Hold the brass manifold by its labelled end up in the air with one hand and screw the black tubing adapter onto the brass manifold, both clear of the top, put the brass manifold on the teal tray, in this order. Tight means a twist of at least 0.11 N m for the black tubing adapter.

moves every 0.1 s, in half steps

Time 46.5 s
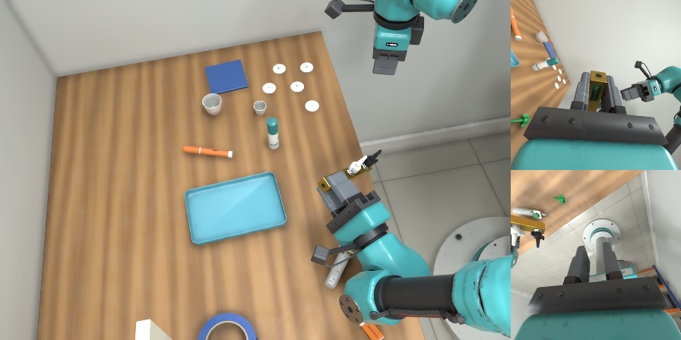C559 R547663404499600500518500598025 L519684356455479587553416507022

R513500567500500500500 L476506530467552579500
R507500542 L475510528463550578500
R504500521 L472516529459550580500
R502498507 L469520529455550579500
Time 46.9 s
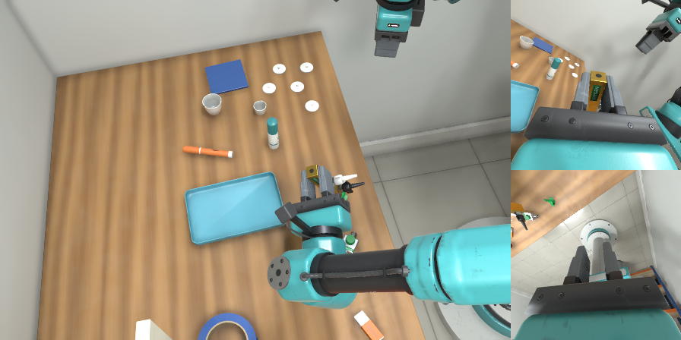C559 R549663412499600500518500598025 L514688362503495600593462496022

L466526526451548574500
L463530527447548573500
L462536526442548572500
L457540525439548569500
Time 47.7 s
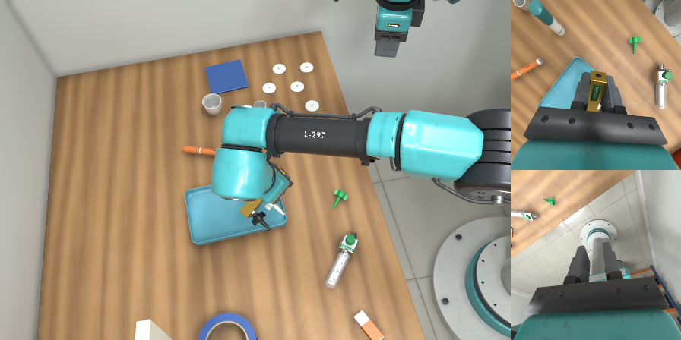C559 R549663412499600500518500598025 L495708370527589538563513424022

L449580518440562552500
L455586518455556553500
L466572514470544540500
L480548512483532525500
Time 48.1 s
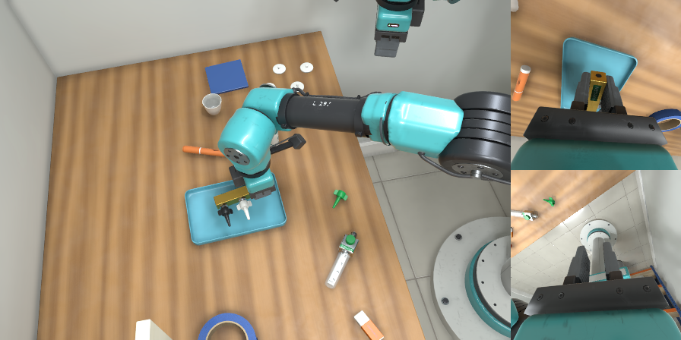C559 R549663412499600500518500598025 L486724373504600502527501404022

L489524507492518514500
L497506503498506506500
hold
hold
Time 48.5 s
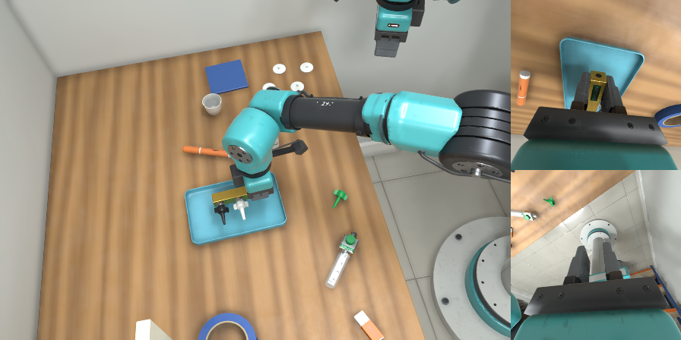C559 R549663412499600500518500598025 L486726373500600500522500402022

hold
hold
L502506507
L504514511
L506526512
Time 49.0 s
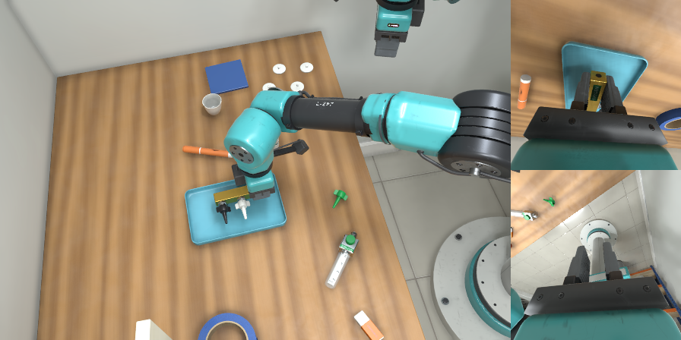C559 R549663412499600500518500598025 L486728375501600500522500402022

L505534509
L502534507
L500526503
L500514500
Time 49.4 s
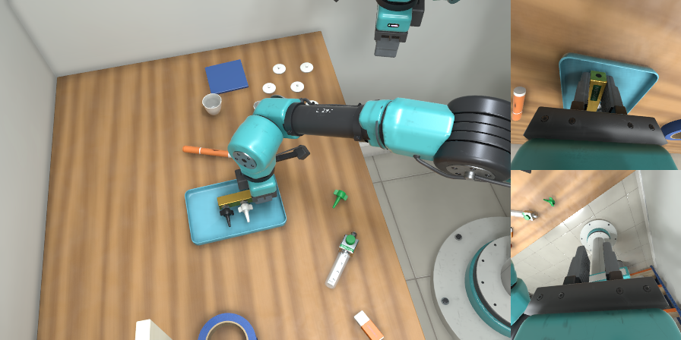C559 R549663412499600500518500598025 L487735376501600500522500402022

L500506500
hold
L500500500500502500500
hold
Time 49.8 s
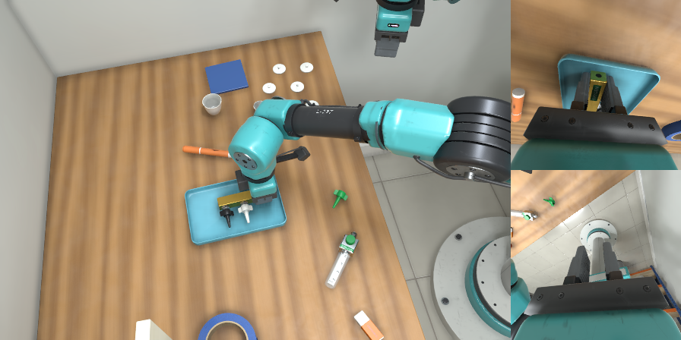C559 R549663412499600500518500598025 L487736376500600500521500402022

hold
L500502500500500500512
hold
hold
L500500500
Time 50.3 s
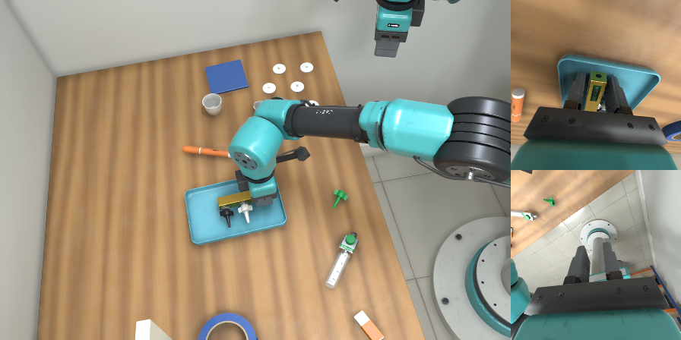C559 R549663412499600500518500598025 L487736376500600500521500402034

L500498500
L500492500
L500480500
L500458500
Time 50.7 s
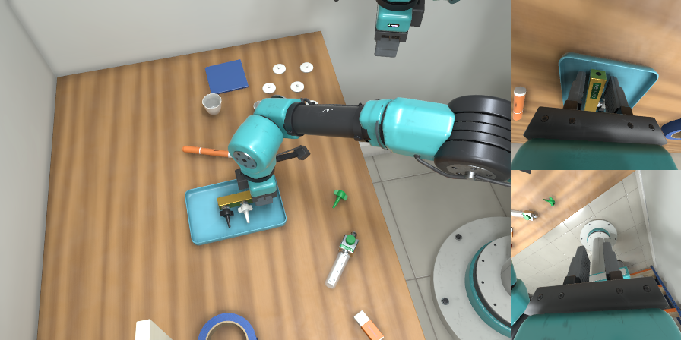C559 R549663412499600500518500598025 L487734376500600500521500402034

L503434500
L515416497
L528408491
L541414487
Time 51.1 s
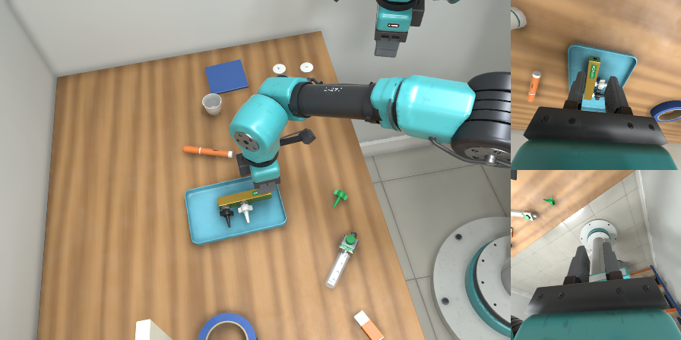C559 R549663412499600500518500598025 L490717375500600500521500402034

L548434485
L541454487
L525476492
L513490497
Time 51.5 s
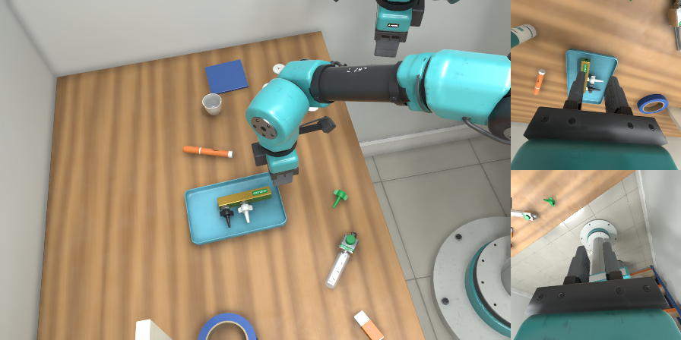C559 R549663412499600500518500598025 L499706373500600500521500402034

hold
hold
hold
hold
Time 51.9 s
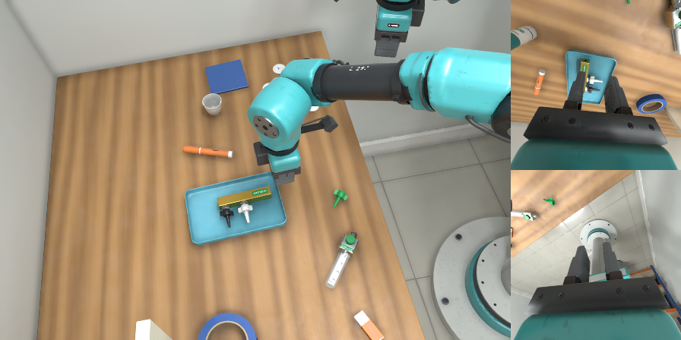C559 R549663412499600500518500598025 L499706373500600500521500402034

hold
hold
hold
hold
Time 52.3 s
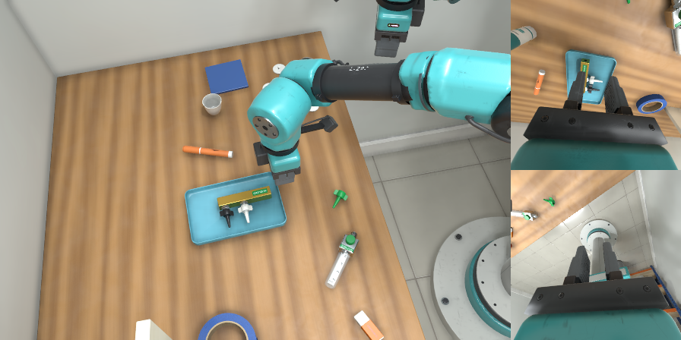C559 R549663412499600500518500598025 L499706373500600500521500402034

done
